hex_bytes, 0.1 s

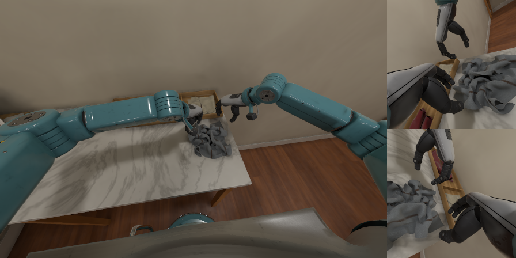R 143 422 396, 1 100 6, -75 -3 66, 48, tips 15 15 124, 22 78 125, 4 78 126. L -1 424 343, -2 100 6, -54 4 -84, 48, tips 15 -15 125, 21 -78 126, 4 -78 126. Base. Camera 1357, 0 79 61, 100 0 0

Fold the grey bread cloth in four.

8377B380B81C81C8E27E38008008008008008008008008007F782380E7DE8257197DE800800800800800800800800800800800800
